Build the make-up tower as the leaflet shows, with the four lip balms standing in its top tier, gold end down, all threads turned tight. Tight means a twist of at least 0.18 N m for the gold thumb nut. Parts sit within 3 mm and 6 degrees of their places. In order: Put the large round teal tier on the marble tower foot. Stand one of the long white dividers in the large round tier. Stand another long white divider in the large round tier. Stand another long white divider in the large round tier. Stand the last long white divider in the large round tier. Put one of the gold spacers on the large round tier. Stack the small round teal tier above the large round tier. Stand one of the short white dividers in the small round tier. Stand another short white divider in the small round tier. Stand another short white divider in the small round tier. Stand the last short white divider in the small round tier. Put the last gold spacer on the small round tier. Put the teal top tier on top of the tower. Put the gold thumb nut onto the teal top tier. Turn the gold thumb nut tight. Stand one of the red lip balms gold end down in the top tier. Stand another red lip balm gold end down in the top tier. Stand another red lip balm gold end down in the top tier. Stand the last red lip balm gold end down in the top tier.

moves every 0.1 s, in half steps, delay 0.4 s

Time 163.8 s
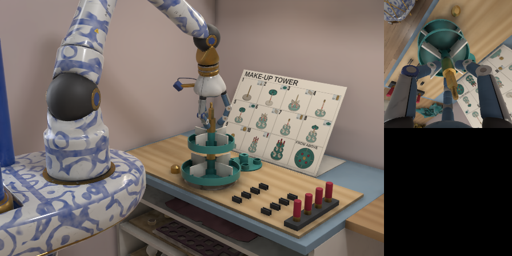C518 R515602599507598516553483583034t500475646i522512647m478512646e453493556

R518416520
R528444528500498500500
R534476534
R542516544
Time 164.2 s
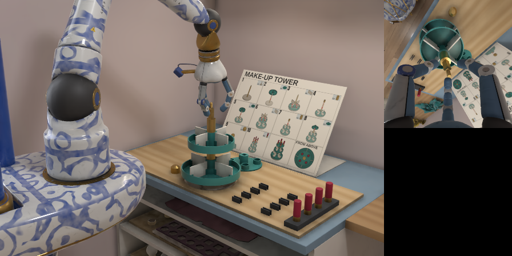C518 R516590599507598516553483583044t500470646i526515647m474515646e450490552

R550548550502498498500
R552572552502498496500
R552586550502498496500
R548592552502496496500e544570554
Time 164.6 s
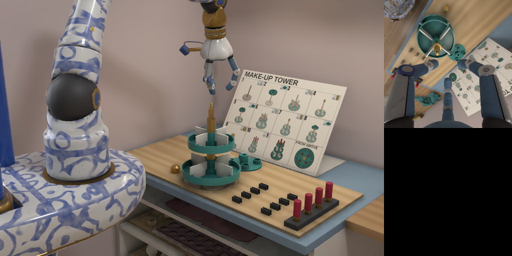C518 R521577605507598516553483583044t500470646i526515647m474515646e451491553

R546594552504496494500e542574550
R540598548e540576544
R536602542504498496500
R530608534
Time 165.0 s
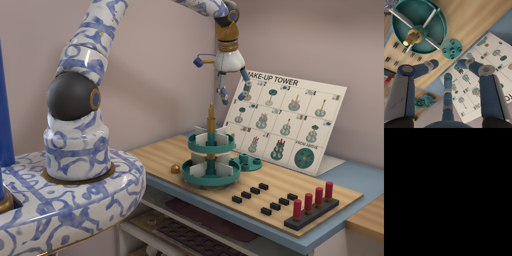C518 R531590615508598516551482584044t500470646i526515647m474515646e461502564

R522608524
R512592514
R508574508
R502554504
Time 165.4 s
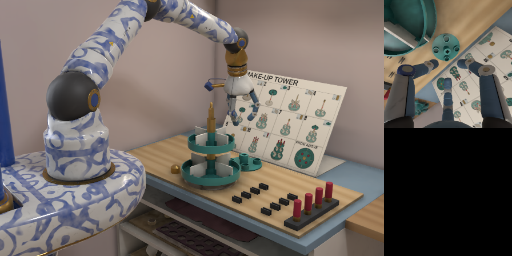C518 R540610625510598517549480585044t500470646i526515647m474515646e469519574

R502538500
R500520500
hold
hold
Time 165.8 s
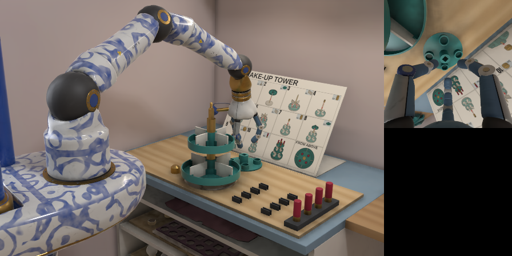C518 R543629629511598518549479585044t500470646i526515647m474515646e476531578

hold
hold
R500514500
R500528500
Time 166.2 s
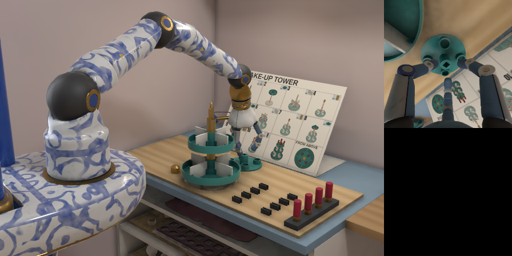C518 R543634629511598518549479585044t500470646i526515647m474515646e477534578

R500534500
R500530500
R500518498
R500506500
hold
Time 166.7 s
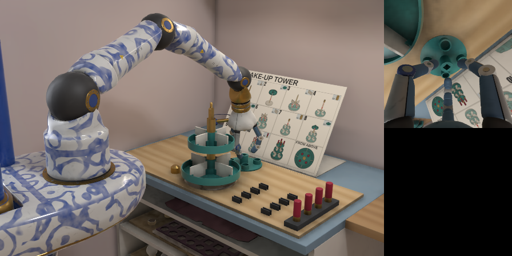C518 R543637629511598518549479585044t500470646i526515647m474515646e477536579

Rt500502500i497498500m502499500
Rt500508500i492496500m507496500
Rt500505500i497498500m503498500
Rt500507498i490494496m510494497
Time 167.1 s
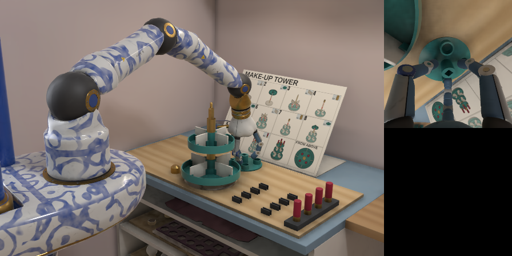C518 R543641629511598518549479585044t500470646i526515647m474515646e478539579

Rt500501500i498499500m502499500
Rt500504500i496498500m503498500
Rt500502501i503502501m498502501
Rt500504501
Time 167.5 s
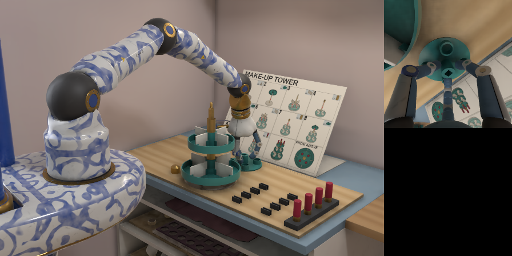C518 R543641629511598518549479585033t500476646i521512647m478512647e478539579

Rt500505498i492495497m508495497
Rt500514493i479488489m521488489
Rt500521487i470483480m529483480
Rt500519490i474486484m526486484
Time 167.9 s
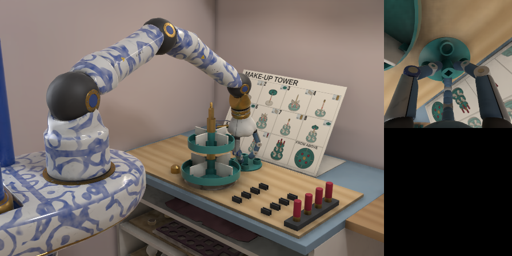C518 R543641629511598518549479585028t500479646i519511646m481511646e478539579

R500496500t500517491i476487485m524487485
R500484500t500516492m523487486
R500466500i477488486m523488486e488484502
R500438500
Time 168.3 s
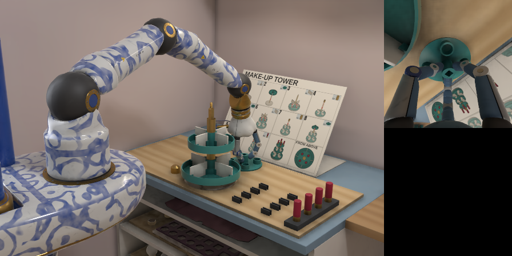C518 R543641629511598518549479585022t500482645i517509645m483509645e478539579

R498414498
R494398496
R490392494t500515492m522488487
R480392490
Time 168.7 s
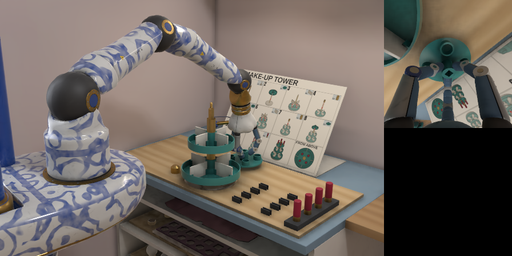C518 R543637629511598518548479585022t500482645i517509645m483509645e477537579

R474394482
R466398474e454432474
R462402466
R460404462
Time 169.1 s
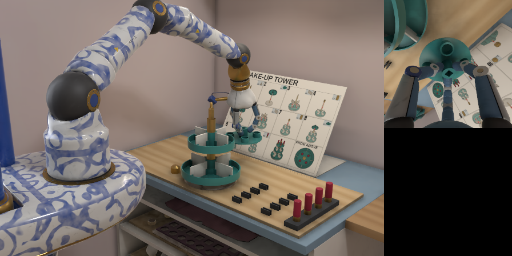C518 R542616628511598518549478585022t500482645i517509645m483509645e473525576

R458406456
R456412450
R451420444
R449434438
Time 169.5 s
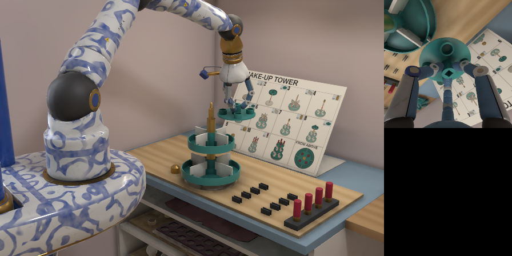C518 R534595623511598519549478585022t500482645i517509645m483509645e464510570

R447454434
R453482440
R460506450e472472460
R474522468
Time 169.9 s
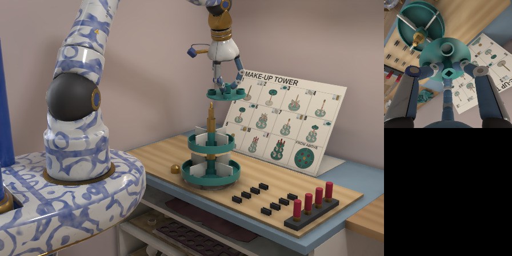C518 R525577612511598519549478585022t500482645i517509645m483509645e454495558

R486526482
R496518492498500500500
hold
hold
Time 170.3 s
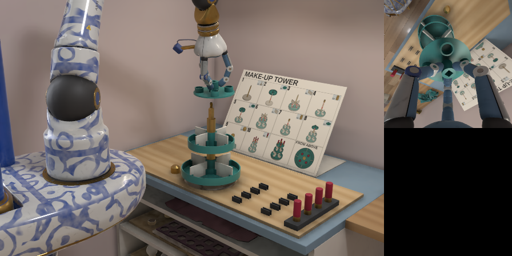C518 R516575600511598519549478585022t500482645i517509645m483509645e447486545

hold
hold
R500508500498502502500
R500518500498504504500
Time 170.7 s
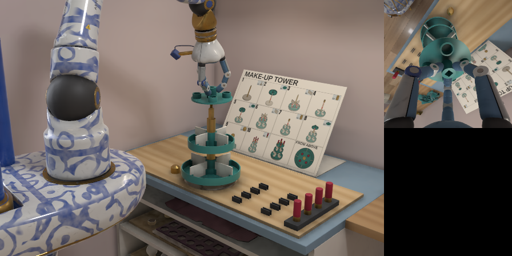C518 R515578599511598518549479585022t500482645i517509645m483509645e446486545

R500524500498504504500
R500526498
R500526498
R500526500
R500528500
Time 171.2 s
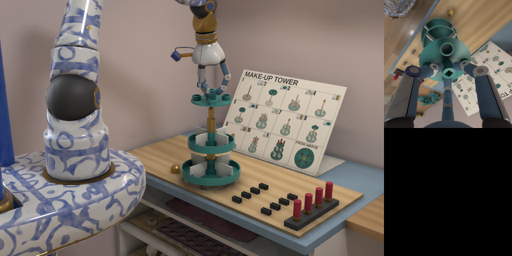C518 R515581599510598517550481584022t500482645i517509645m483509645e446486546

R500528500
R500528498
R500524500
R500516500
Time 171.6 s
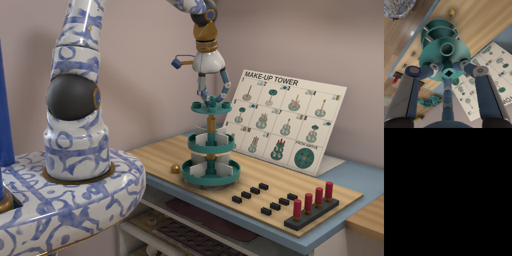C518 R515586599509598516551481584022t500482645i517509645m483509645e448488549

hold
hold
Rm522487486
hold
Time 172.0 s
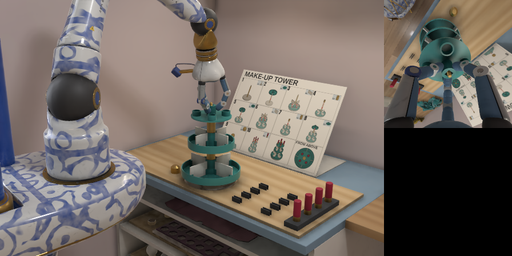C518 R515592599509598516551481584022t500482645i517509645m483509645e449489551

hold
R500502500
R500504500500498500500t500511495i482490490m517490491
R500504500500492500500t500504498i494497497m506497497
R500502498500486500500t500499500i501500500m500501500
R500500498500482500500t500499500i501501500m499501500
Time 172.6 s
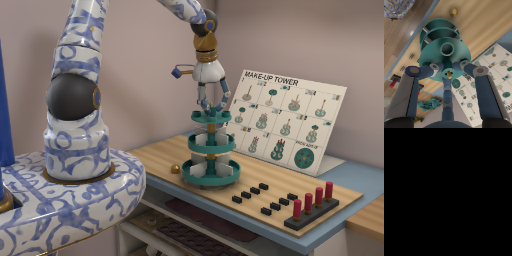C518 R515592599509598516551481584022t500482645i516509645m483509645e449490552

R500500500500480500500t500498500i501501500m499501500
R500500500500482500500t500498500i501501500m498501500
R500498500500484500500t500498500i502501500
R496484502500490500500m498501500
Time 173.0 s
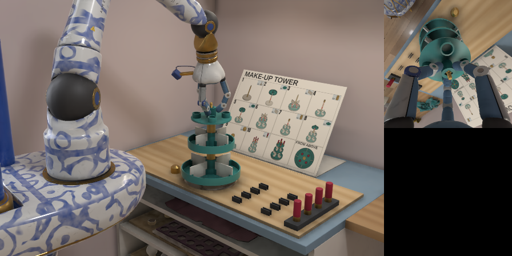C518 R515593599509598517546481587024t500480645i518509646m482509645e450490551

R488470508498492500500t500498500i502501500
R470466520494488502500t500493500i506504500m495504500
R452472530490480504500t500493501i506504501e476502508
R438496535488476502500t500494501m496503501
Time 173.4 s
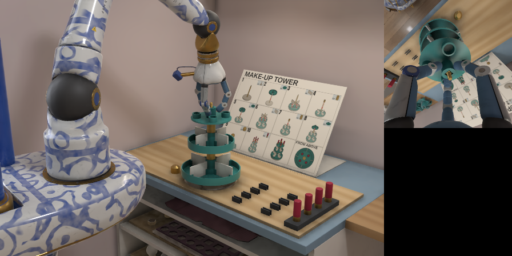C518 R515593599506598518535481592029t500478646i519510646m479511646e452489550

R432522539486474502500
R430546539486476502500
R434562537486476502500t500499500m499501500
R446582530490480502500
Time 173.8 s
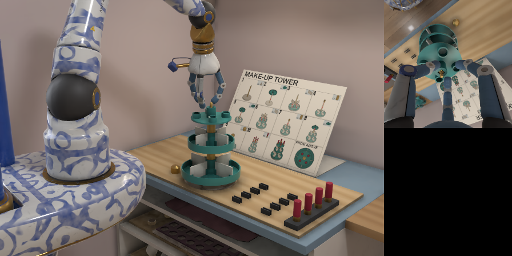C518 R509587602504599515526485595039t500472646i524513646m476513646e448488550

R460598522494484500500
R474610514496490500500
R484610508496494500500e505552556
R490602504e510550550
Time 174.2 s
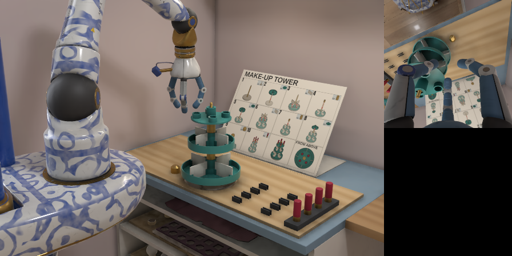C518 R495595610501600505509495599044t500470647i526515647m474515647e444493557

R494586502500498500500e514544538
R498568500e514536528
R500552500
R500542500
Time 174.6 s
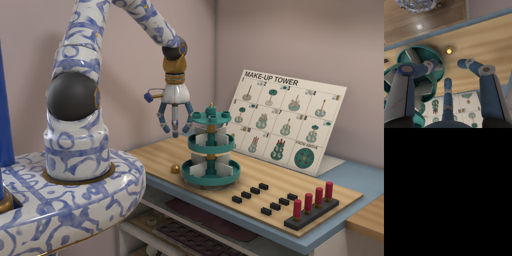C518 R488617614501600500500500600045t500469646i526515647m473516646e445502568

R500532500
R500520500
hold
hold
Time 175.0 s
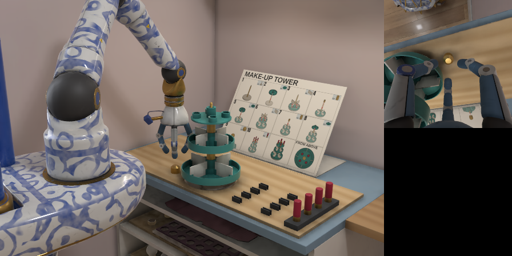C518 R488632614501600500499500600045t500469646i526515647m473516646e447511575

hold
hold
R500508500
R500518500
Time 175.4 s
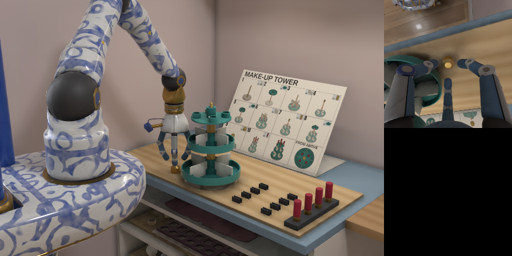C518 R488637614501600500499500600045t500469646i526515647m473516646e448513577

R500528500
R502530500
R500526500
R500520500
R500510500
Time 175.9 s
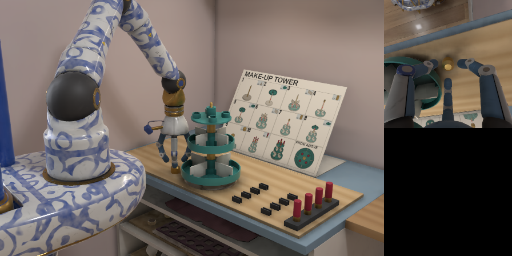C518 R488640614501600500499500600045t500469646i526515647m473516646e449514578

hold
hold
R500500500t500503500i497499500m502499500
Rt500508500i492496500m507496500
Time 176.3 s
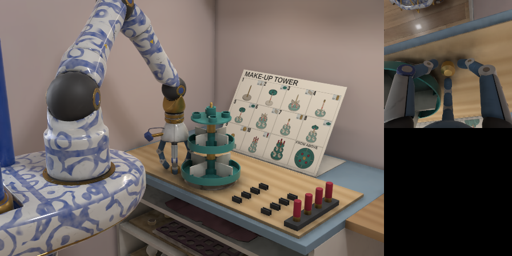C518 R488645615501600500499500600045t500469646i526515647m473516646e451518580

Rt500504500i498499500m503498500
Rt500507497i490494496m510494496
Rt500502500i498499500m501499500
Rt500504501i497498501m503498501
Rt500501502i503502502
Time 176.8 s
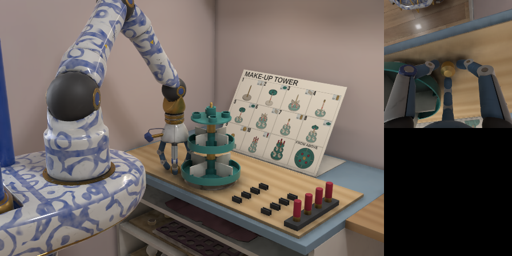C518 R488645615501600500499500600037t500474647i522513647m476514647e451518580

Rt500503501m503499501
Rt500507497i490494496m509495496
Rt500515493i479488489m519489490
R500498500t500511494i483490492m514492492
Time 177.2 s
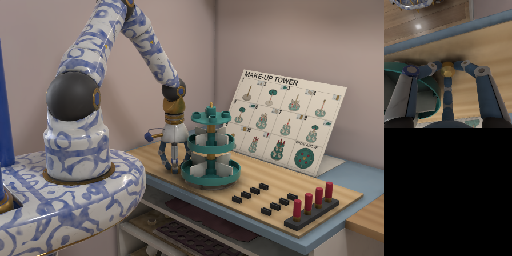C518 R488645615501600500499500600029t500478647i519511647m480511646e451518580

R500484500500498500500t500509496i488493494m511493494
R498466500500496500500t500508497i489493495m510494495
R494440500500486500500t500508497i489494495
R488422502500476500500m510495495
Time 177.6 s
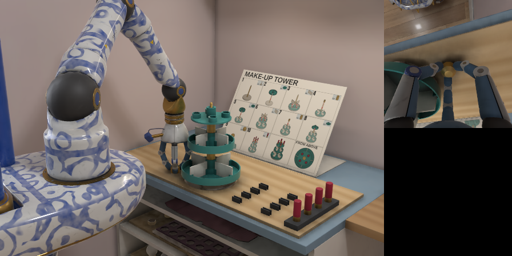C518 R488645615501600500499500600023t500481646i517510646m483510646e451518580

R484412504500468500500e474448464
R486414504500464500500m511494495
R488416502500462500500t500509496i488493494m512494494
R492420500498462500500
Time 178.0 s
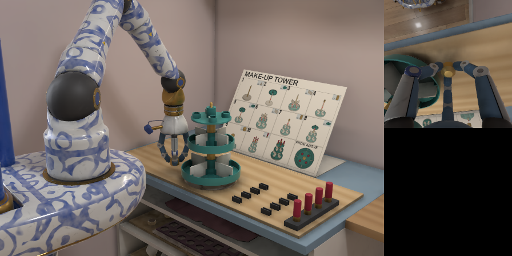C518 R487636615501600500492500600024t500480646i517510646m482510646e449514577

R496422500498464500500
R502420498498464500500m511494495
R508418494500462502500
R516418492500462502500
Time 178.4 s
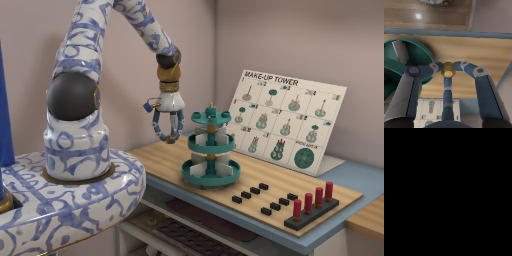C518 R484618615501600501467499595024t500480646i517510646m482510646e445503569

R526420488498464500500
R534418486498464500500e506478466
R544422480500462500500e510482468
R552426476500462500500
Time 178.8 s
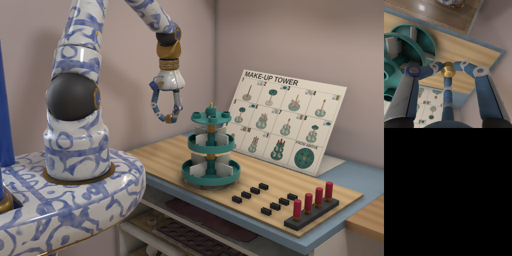C518 R485602614500600501443500582024t500481646i517510646m482510646e445495560

R560436473500464500500
R564448471500464500500
R566466469500462500500
R564482469500462500500
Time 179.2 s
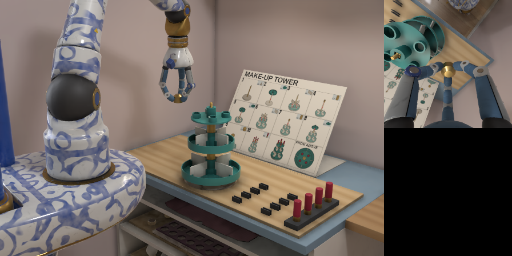C518 R493585611501600500423500564024t500481646i517510646m482510646e447490552

R560504471500466498500
R550522472500472498500
R532530482500482500500
R516530490500490500500m510493495
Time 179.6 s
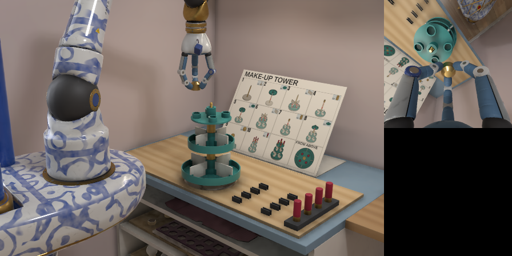C518 R506575604500600500409500541024t500481646i517510646m482510646e452488547

R506518496
hold
hold
hold
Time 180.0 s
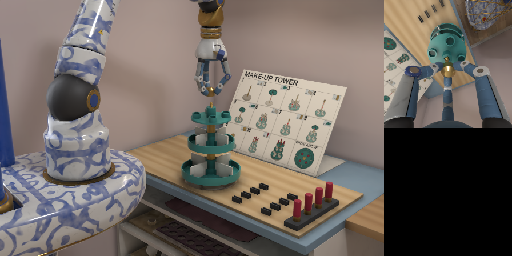C518 R515580600500600500403500525024t500481646i517510646m482510646e458489547

hold
R500508500498500500500
R502518498496500500500
R502522500
R500518500
R500514500
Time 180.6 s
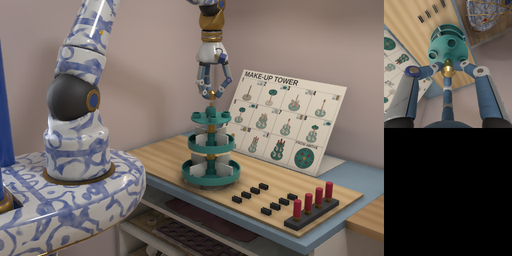C518 R515581599501600500403501524024t500481646i517510646m482509646e459490548

R500510500
R500508500
R500504498500508500500
R500502500500544500500e490504512
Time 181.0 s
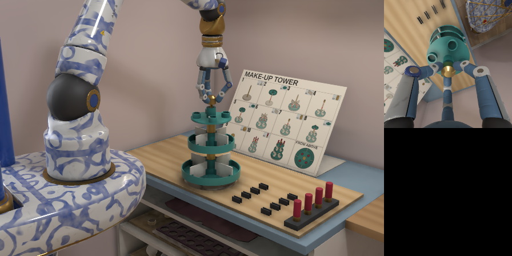C518 R515585599501600499403501524024t500480646i517510646m482509646e460491549

R500504500500586500500
R498502498500608500500
R500502498500614500500
R500502498500614500500t499509496i487493493m511493494
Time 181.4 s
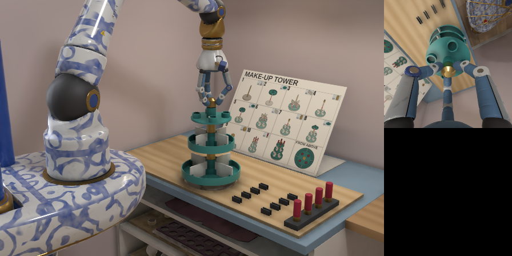C518 R515587599501600499403501526024t500481646i517510646m482509646e460492550

R498502500500614500500e480508522
R498502500500614500500
R500502500500614500500t499510496i486493493m513492494
R500502498500614500500t499511495i485492493m514491493
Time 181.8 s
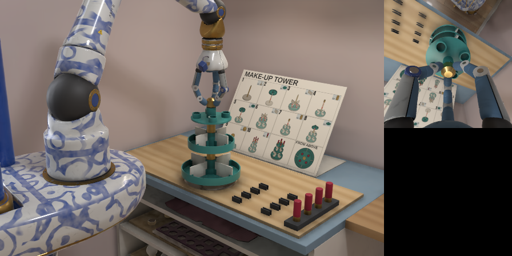C518 R515587599500600499441501581023t500481646i517509646m482510646e457492553

R500502500500614502500t499511495e480510522
R500502500500614500500t499511495
R498502500500614500500t499511495
R498502500500616500500t499511495e476516524
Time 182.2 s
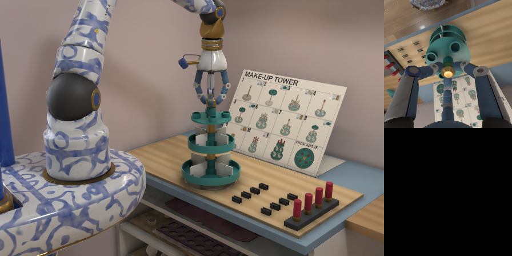C518 R515587599500600500518500598023t500481646i517509646m482510646e453494556

R500502500502614500500
R500502500500614500500
R500502500500614500500t499510496i485493493m513491494e474522530
R500502500500616500500
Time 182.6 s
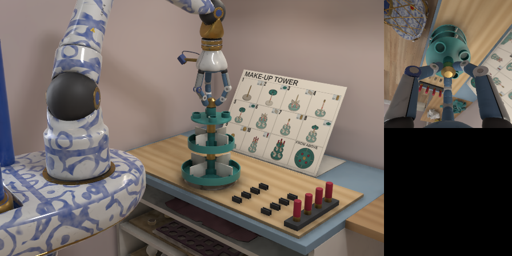C518 R515587599500600501583499555023t500481646i517509646m482510646e449496560

R500502500500614500500
R500502500500614500500e478530530
R500502500500614500500t499509496i487494493m511492494
R500502500500614500500t499509496i487494494m510493495
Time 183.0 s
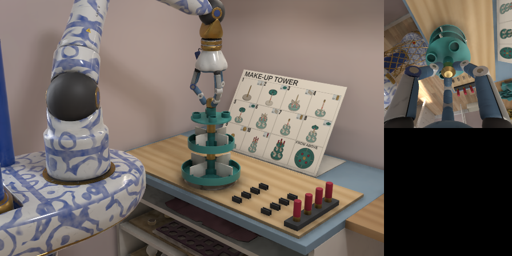C518 R515587599501600501598499478023t500481646i517509646m483510646e444499565

R500502500500614500500t499509496i488494494e480536532
R500502500500612500500t499509497
R500502500500606500500t499509496m511492494
R500502500500570500500t499509496
